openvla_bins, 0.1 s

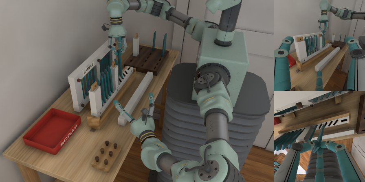R -93 -202 1276, 4 87 50, 92 -23 32, 3, tips 0 -12 146, 6 6 143, -6 6 144. L -13 63 980, -31 -63 71, 84 -53 -10, 142, tips 0 82 147, 71 -41 147, -71 -41 147. Base. Camera 847, 2 -79 -61

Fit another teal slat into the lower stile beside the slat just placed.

128 128 128 128 128 128 0 128 128 128 128 128 128 128 128 128 128 128 128 128 128 128 255 128 128 128 128 128 128 128 128 128 128 128 128
